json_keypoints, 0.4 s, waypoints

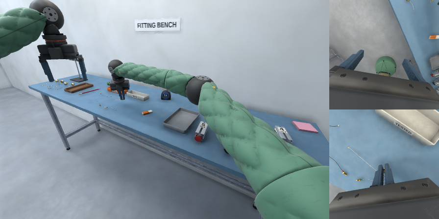R 1036 41 51, 21 -2 -98, -11 -99 0, 6. L 783 221 265, 0 0 -100, 0 -100 0, 110. Camera 153 -20 420, 85 -22 -48, -25 -97 1
{"right": {"points": [1010.8, 44.0, 167.9, 1037.3, 54.0, 50.6, 1034.5, 28.0, 50.6]}, "left": {"points": [782.9, 220.4, 385.4, 782.8, 155.5, 265.4, 782.7, 285.5, 265.5]}}

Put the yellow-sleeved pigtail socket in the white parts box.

{"right": {"points": [1018.8, 30.9, 247.4, 1045.3, 40.3, 130.0, 1042.7, 15.9, 130.1]}, "left": {"points": [782.5, 220.1, 385.4, 782.5, 155.3, 265.3, 782.3, 285.3, 265.4]}}
